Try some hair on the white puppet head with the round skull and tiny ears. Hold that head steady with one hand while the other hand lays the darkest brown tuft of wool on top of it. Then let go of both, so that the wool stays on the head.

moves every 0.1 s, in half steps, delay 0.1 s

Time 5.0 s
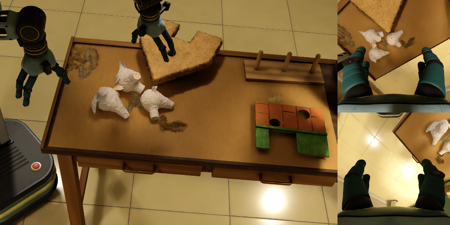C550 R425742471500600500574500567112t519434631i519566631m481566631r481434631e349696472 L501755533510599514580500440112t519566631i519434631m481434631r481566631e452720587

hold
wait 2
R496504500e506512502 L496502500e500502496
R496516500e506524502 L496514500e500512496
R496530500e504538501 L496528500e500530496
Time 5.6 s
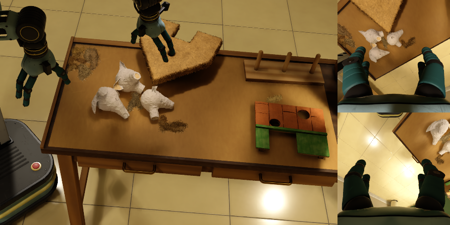C550 R425743471500600500574500567112t519434631i519566631m481566631r481434631e349696472 L500755533510599514580500440112t519566631i519434631m481434631r481566631e452720587

R496546500e504548501 L497544501e501544496
R496560500e503556499 L497558501e501554498
R496562500e503558499 L497560501e501556498
R496558500e504558501 L496556500e501554498
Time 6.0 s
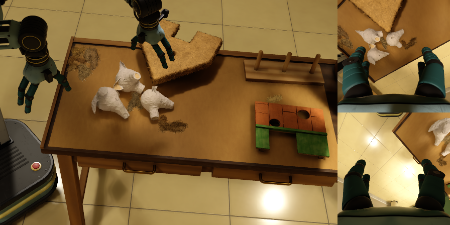C550 R425751471500600500574500567112t519434631i519566631m481566631r481434631e349703472 L500764533510599514580500440112t519566631i519434631m481434631r481566631e452726587

R496550500e504556501 L496550500e500552496
R496550500e504556501 L496550500e500552496
R496546500e505554504 L496546500e500550496
R496550500e503556503 L497550501e500552496
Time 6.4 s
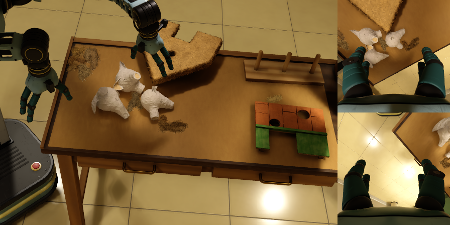C550 R425760471500600500574500567112t519434631i519566631m481566631r481434631e349712471 L500772533510599514580500440112t519566631i519434631m481434631r481566631e452735588

R496552500e503558503 L498552499e500554496
R496554500e504560501 L497552501e500556496
R496552499e505558504 L496550499e500554496
R496552499e505556504 L496550500e500554496
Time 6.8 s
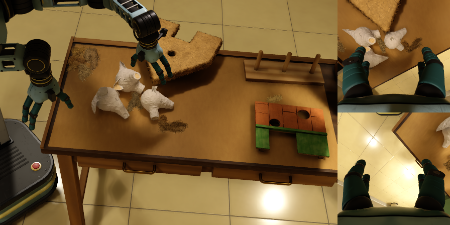C550 R425770471500600500574500567112t519434631i519566631m481566631r481434631e349721471 L500782533510599514580500440112t519566631i519434631m481434631r481566631e452744588

R496548500e505556504 L496548500e500552496
R497540501e506554507 L497538501e500548494
R497524501e506540507 L497524501e500534494
Re504522508
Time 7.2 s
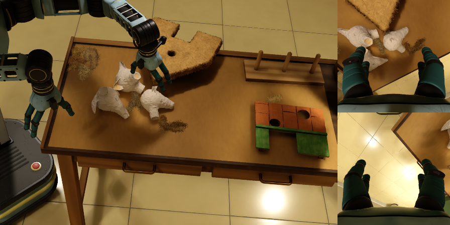C550 R425777471500600500574500567112t519434631i519566631m481566631r481434631e349730472 L500790533510599514580500440112t519566631i519434631m481434631r481566631e452753587

hold
hold
hold
R496502500
hold
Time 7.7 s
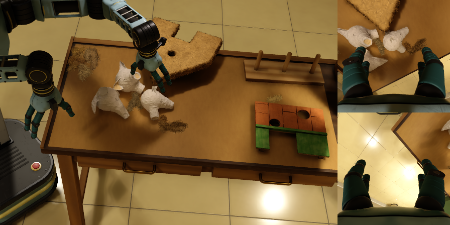C550 R425778471500600500574500567112t519434631i519566631m481566631r481434631e349732472 L500791533510599514580500440112t519566631i519434631m481434631r481566631e452756587

R497504501499498497500t500505500i500495500m500495500r500505500 L499510502t500495500i500505500m500505500r500495500
R502508505498492493500 L503528503
R507516511497486486500t500505500 L508552507t500495500i500505500m500505500r500495500
R511526517495478479500t500504500i500496500m500496500r500504500 L514574509t500495500i500505500m500505500r500495500
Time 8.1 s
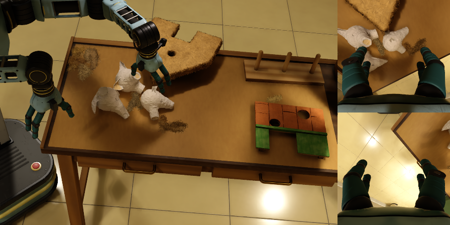C550 R426779471501600500573500568108t519438631i519562631m481562631r481438631e348732472 L501793533510599514580500440109t519562631i519437631m481437631r481563631e452756587

R516532521493474474500t500506501i500490502m500490502r500510502 L515586510t500495500i500505500m500505500r500495500
R518534522492470471500t500502500i500498500m500498500r500502500 L514590509t500498501i500504501m500504501r500496501
R519536524492470471500t500507501i500489502m500489502r500511502 L509586510t500489501i500517502m500517502r500483502
R519536524492468471500t500499499i500502499m500502499r500498499 L504580508t500497500i500505501m500505501r500495501
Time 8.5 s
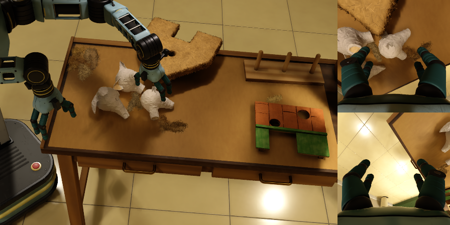C550 R429784474515599496563493578096t519443632i519556632m481556632r481444632e344731467 L503807535510599514580501440098t519557631i519443631m481443631r481557631e453761589

R517534523493470472500t500498499i500503499m500503499r500497499 L496572505t500490500i500514501m500514501r500486501
R514530520495474474500 L492562505t500505499i500493498m500493498r500507498
R511524515497480480500 L488552504
R507518511497484486500 L488544504
